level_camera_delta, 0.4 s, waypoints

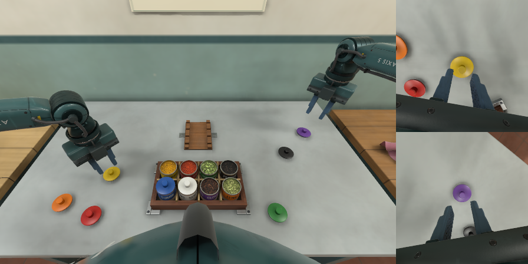R 405 396 477, 0 100 0, 71 0 -70, 32. L -268 444 295, 1 100 0, 71 0 71, 32. Base. Head 0 46. Camera 500, 0 72 70, 100 0 0

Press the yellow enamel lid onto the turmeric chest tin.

R500500500 L499532501
